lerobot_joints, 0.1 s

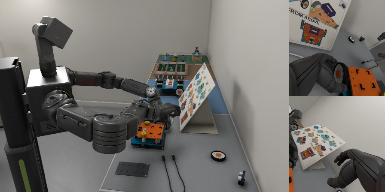R joints 110 70 -120 132 11 -49 91, 540 -218 146, 57 9 -82, 81 13 57, 44, tips 13 11 104, 20 68 106, 5 68 105, -8 34 55, -18 33 50. L joints 75 20 -88 70 124 -46 38, 541 -88 45, -59 -71 -38, -79 41 47, 56, tips 12 -6 105, 20 -75 106, 5 -75 105, -9 -36 47, -18 -35 42. Torso joints 612. Base. Camera 87 -1062 645, 33 87 -38, 93 -36 -1
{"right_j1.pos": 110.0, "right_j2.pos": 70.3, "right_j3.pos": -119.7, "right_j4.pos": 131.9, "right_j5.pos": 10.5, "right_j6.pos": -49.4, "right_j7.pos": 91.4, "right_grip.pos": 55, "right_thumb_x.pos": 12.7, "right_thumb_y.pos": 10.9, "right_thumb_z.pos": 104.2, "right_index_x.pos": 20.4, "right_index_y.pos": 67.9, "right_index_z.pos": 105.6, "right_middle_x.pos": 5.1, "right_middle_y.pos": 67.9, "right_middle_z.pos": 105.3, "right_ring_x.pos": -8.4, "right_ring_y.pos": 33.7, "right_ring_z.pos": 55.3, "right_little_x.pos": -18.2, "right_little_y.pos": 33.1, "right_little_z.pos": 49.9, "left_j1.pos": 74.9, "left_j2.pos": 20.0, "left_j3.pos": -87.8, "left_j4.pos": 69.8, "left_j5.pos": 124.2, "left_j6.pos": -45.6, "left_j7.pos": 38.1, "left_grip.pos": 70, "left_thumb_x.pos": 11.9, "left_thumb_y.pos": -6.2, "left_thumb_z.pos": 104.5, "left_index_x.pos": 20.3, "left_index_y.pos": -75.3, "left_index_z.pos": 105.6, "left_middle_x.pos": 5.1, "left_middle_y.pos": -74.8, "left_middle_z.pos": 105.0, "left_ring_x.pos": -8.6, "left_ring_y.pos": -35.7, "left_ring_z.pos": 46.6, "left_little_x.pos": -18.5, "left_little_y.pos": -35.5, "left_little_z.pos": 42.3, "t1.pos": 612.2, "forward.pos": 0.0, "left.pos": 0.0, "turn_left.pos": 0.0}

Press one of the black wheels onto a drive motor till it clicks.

{"right_j1.pos": 110.0, "right_j2.pos": 70.3, "right_j3.pos": -119.7, "right_j4.pos": 131.9, "right_j5.pos": 10.5, "right_j6.pos": -49.4, "right_j7.pos": 91.4, "right_grip.pos": 55, "right_thumb_x.pos": 13.0, "right_thumb_y.pos": 10.9, "right_thumb_z.pos": 104.2, "right_index_x.pos": 20.4, "right_index_y.pos": 68.1, "right_index_z.pos": 105.7, "right_middle_x.pos": 5.1, "right_middle_y.pos": 68.0, "right_middle_z.pos": 105.3, "right_ring_x.pos": -8.2, "right_ring_y.pos": 33.7, "right_ring_z.pos": 55.0, "right_little_x.pos": -18.0, "right_little_y.pos": 33.2, "right_little_z.pos": 50.0, "left_j1.pos": 75.0, "left_j2.pos": 19.7, "left_j3.pos": -88.0, "left_j4.pos": 70.3, "left_j5.pos": 123.8, "left_j6.pos": -45.0, "left_j7.pos": 38.8, "left_grip.pos": 52, "left_thumb_x.pos": 12.4, "left_thumb_y.pos": -19.8, "left_thumb_z.pos": 102.5, "left_index_x.pos": 19.2, "left_index_y.pos": -69.4, "left_index_z.pos": 105.6, "left_middle_x.pos": 5.1, "left_middle_y.pos": -68.4, "left_middle_z.pos": 104.0, "left_ring_x.pos": -8.9, "left_ring_y.pos": -35.0, "left_ring_z.pos": 47.1, "left_little_x.pos": -18.1, "left_little_y.pos": -35.5, "left_little_z.pos": 42.2, "t1.pos": 612.2, "forward.pos": 0.0, "left.pos": 0.2, "turn_left.pos": 0.0}
